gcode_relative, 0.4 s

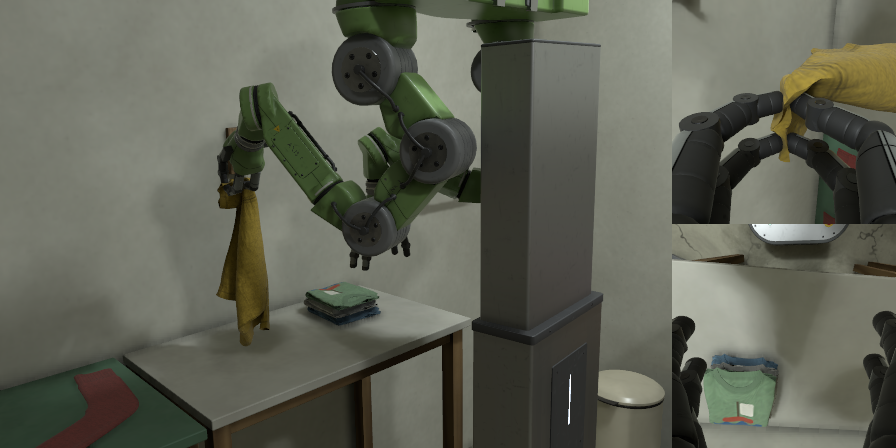R 310 -70 217, 0 0 -100, 0 100 0, 126, tips 18 -74 147, 18 74 147, -18 74 147, -18 -74 147. L 489 200 413, 73 -25 -63, -64 7 -77, 0, tips 19 9 144, 18 -6 143, -18 -7 143, -18 7 144. Base. Camera -606 999 579, 69 -70 -20, -72 -70 -4

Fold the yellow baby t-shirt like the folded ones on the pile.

G4 P0
